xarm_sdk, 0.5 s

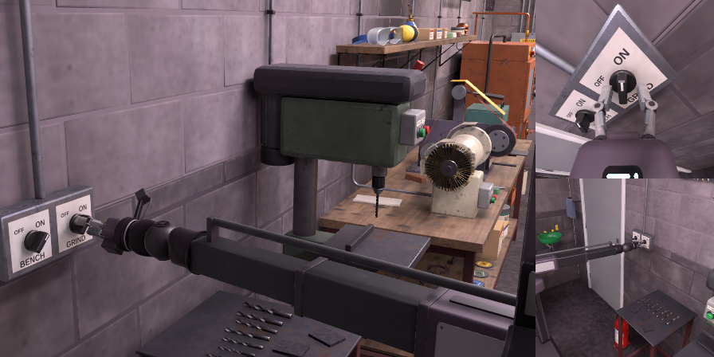R 211 1068 1212, 0 100 -1, 72 -1 -70, 35. Camera -740 179 1641, 87 43 -25, 44 -90 1
arm.set_servo_cartesian([211.3, 1067.8, 1212.5, -90.8, -45.7, 0.4])
arm.set_gripper_position(425)

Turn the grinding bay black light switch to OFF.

arm.set_servo_cartesian([211.1, 1067.9, 1212.2, -90.8, -45.7, 0.5])
arm.set_gripper_position(5)
